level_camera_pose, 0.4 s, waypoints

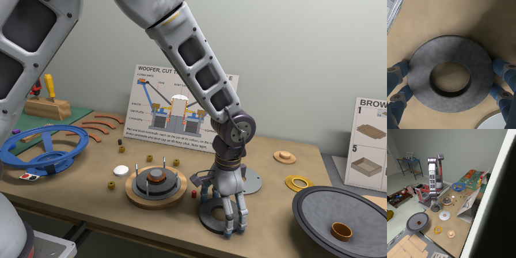R 93 472 471, 0 100 0, -41 0 91, 105, tips 18 -61 147, 18 59 147, -18 60 147, -18 -62 147. Base. Camera 488, 2 45 89, 100 -5 0
R523618368500600500459500591105t500500500i500500500m500500500r500500500 B500500500

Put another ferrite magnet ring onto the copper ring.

R523616368500600501459499591088t500541498i500440489m500440489r500561491
